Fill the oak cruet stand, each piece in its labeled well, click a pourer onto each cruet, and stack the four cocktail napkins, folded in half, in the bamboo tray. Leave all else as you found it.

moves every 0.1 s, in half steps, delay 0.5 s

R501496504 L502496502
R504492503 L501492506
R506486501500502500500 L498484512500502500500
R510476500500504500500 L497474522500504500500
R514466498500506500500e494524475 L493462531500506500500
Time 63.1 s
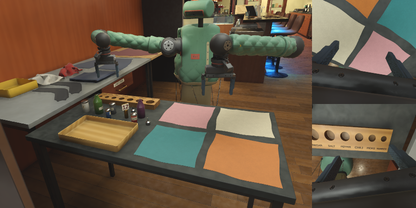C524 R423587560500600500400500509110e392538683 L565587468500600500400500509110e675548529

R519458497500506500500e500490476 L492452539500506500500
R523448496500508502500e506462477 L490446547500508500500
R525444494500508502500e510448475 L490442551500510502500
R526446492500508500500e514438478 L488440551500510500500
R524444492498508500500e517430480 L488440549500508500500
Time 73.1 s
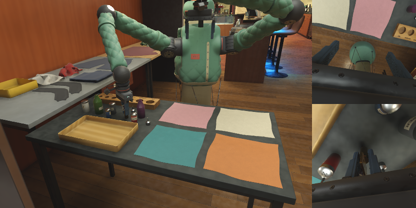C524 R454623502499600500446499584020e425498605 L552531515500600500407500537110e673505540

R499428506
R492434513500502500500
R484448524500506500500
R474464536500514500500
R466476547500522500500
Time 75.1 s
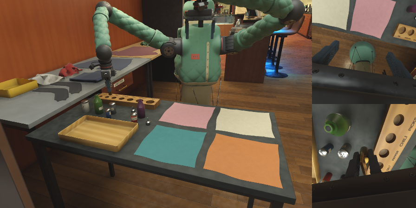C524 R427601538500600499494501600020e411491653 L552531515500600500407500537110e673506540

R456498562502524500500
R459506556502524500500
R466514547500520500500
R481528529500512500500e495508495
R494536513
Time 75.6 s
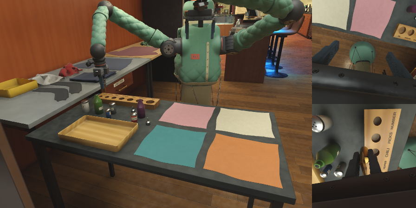C524 R414601554500600499518501598020e411489669 L553531515500600500407500537110e673506540

R499534504
R502526502 L502498502
R502510502
R502500502
hold
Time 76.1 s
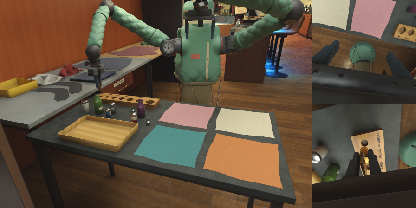C524 R404605567501600499536500593020e413487678 L552531515500600500407500537110e673506540

hold
hold
R502498500
R504500499
R504502501
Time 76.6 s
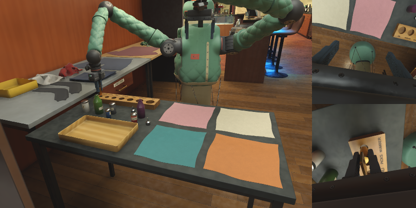C524 R404612567500600500536500593020e411489676 L552531515500600500407500537110e673506540

R504502501
R502502502
R502502502
R502504502
R502504502
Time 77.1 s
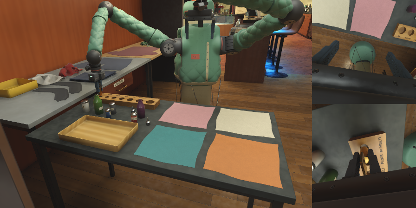C524 R404612567500600500536500593020e411490675 L552531515500600500407500537110e673506540

R502504502
R502504502
R502504502
R502504500
R502504500
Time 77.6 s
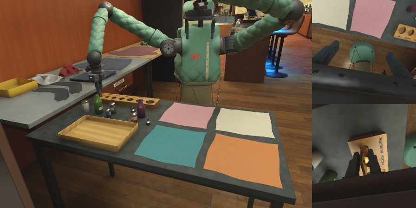C524 R404614567500600500536500593020e410491675 L552531515500600500407500537110e673506540

R502504502
R502504502
R502504502
R502504502
R502504502
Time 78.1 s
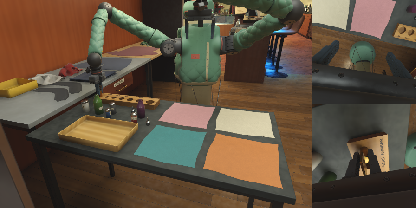C524 R404616567500600500536500593020e410492674 L552531515500600500407500537110e673506540

R502504500
R502502500
R502500502
hold
hold
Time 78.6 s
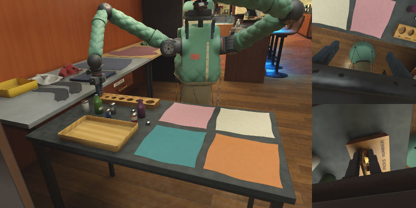C524 R404619567500600500536500593020e409493673 L552531515500600500407500537110e673506540

R502498502500500500522
hold
hold
hold
hold
hold
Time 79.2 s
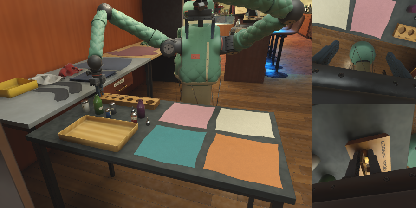C524 R404620567500600500536500593020e409493673 L552531515500600500407500537110e673506540

R502490502
R502484502
R502472502e503494492
R502462502
R504448501
R504442501
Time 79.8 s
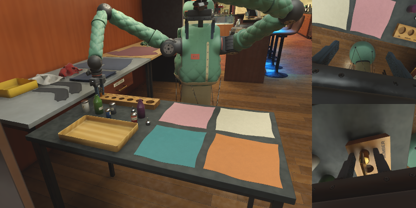C524 R404620567500600500536500593042e409493673 L552531515500600500407500537110e673506540

R502440502
R502446502
R502456502
R502466500
R502480502
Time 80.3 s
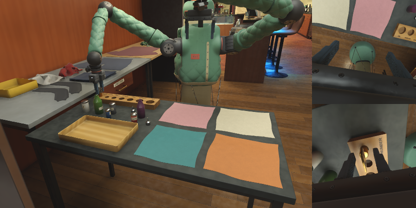C524 R404613567500600500536500593042e411490675 L552531515500600500407500537110e673506540

R502490502
hold
hold
R505496493
R511496482
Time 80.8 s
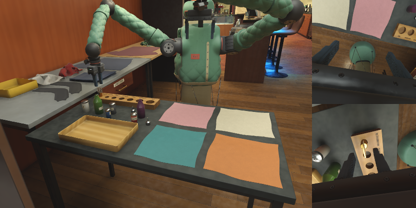C524 R404601567500600500536500593042e414486680 L552531515500600500407500537110e673506540

R518496466e491508452
R522496453
R525496443
R529496436
R531496432
R531494432e503508415
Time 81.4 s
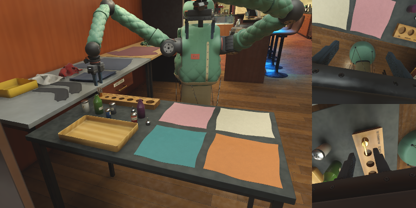C524 R405600565500600500536500593042e414486678 L552531515500600500407500537110e673506540

R531494430
R531494430
R531496430
R531496432
R531494432
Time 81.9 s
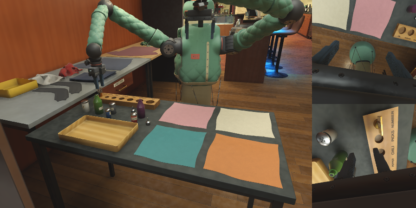C524 R411600549500600500536500593042e412488664 L552531515500600500407500537110e673506540

R531494432
R531494432500502502500
R531494430
R531494430
R529498434e530512416
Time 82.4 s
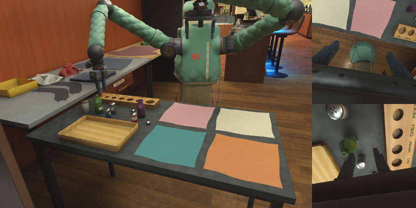C524 R419600530500600500536500593042e415487645 L552531515500600500407500537110e673506540

R525512445e526516423
R518528462e516524436
R509550481e507532446
R503562494e499536453
R502564502e498536459
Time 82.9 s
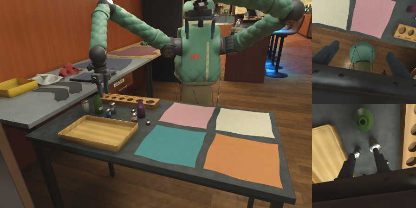C524 R426599513499600501537500593042e422487626 L552531515500600500407500537110e673506540

R502552502
R502540502
R502524502
R502518502
R502514502
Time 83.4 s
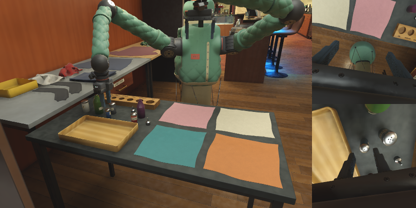C524 R430610502500600501537500593042e425491613 L552531515500600500407500537110e673505540

R502508502
R502504502
hold
hold
hold
